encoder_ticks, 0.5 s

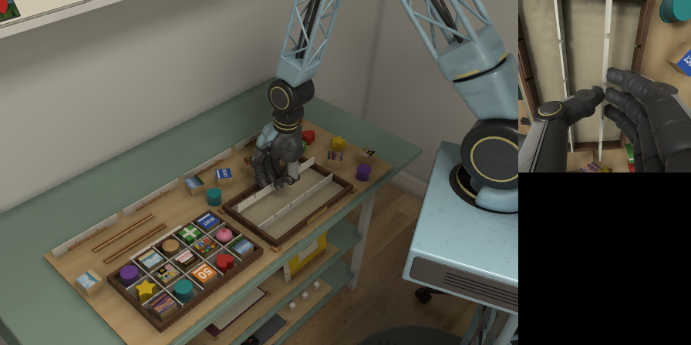R joints 13 36 0 131 6 6 2, 548 -109 77, 10 -1 -99, 93 -35 10, 0, tips 0 -12 175, 30 9 177, 0 9 177, -30 9 177. Torso joints 558. Base. Camera 170 917 987, 30 -72 -63, -92 -40 2
2196,2463,2049,3543,2117,2119,2066,0,0,-12,175,30,9,177,0,9,177,-30,9,177,558,0,0,2048

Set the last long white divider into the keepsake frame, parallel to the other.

2211,2465,2051,3548,2111,2115,2058,0,0,7,166,30,0,174,0,-1,174,-30,0,174,558,0,0,2048
